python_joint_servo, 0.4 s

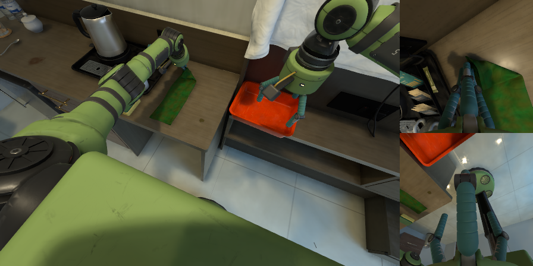R joints 91 25 -79 101 -87 101 -104, 450 -60 233, 0 0 -100, 0 -100 0, 102. L joints 60 28 -45 39 42 -59 5, 703 372 36, 47 12 -88, 3 -99 -12, 4. Torso joints 746. Camera 110 26 587, 45 19 -87, 40 -92 0
right.servo_j([1.596, 0.444, -1.380, 1.755, -1.510, 1.764, -1.822])
right.gripper.move(0.102)
left.servo_j([1.044, 0.480, -0.788, 0.688, 0.731, -1.031, 0.093])
left.gripper.move(0.004)
torso.move(0.746)

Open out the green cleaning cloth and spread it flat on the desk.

left.servo_j([1.012, 0.460, -0.789, 0.648, 0.684, -0.875, 0.116])
left.gripper.move(0.000)
